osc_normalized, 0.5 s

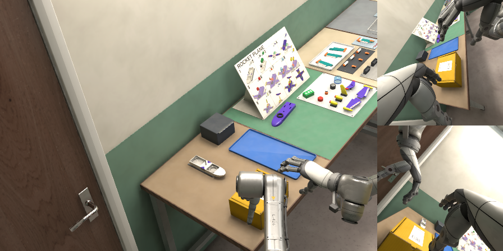R 556 -21 1027, 69 -14 -71, 69 -15 71, 89, tips 10 -1 134, 24 104 135, 6 104 135, -11 104 131. L 648 125 1003, 7 12 -99, -40 91 8, 91, tips 10 3 134, 25 -104 136, 6 -105 135, -11 -106 131. Base. Camera 180 1066 2218, 45 -65 -62, -87 -47 -15

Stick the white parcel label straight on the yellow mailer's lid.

[0.002, -0.001, -0.001, 0.000, 0.000, 0.000, -0.71, 0.000, 0.000, 0.000, 0.000, 0.000, 0.000, 0.000, 0.000, 0.000, 0.000, 0.000, 0.000, 0.001, 0.012, 0.008, 0.000, 0.000, 0.000, -0.75, 0.000, 0.000, 0.000, 0.000, 0.000, 0.000, 0.000, 0.000, 0.000, 0.000, 0.000, 0.000, 0.000, 0.000, 0.000]
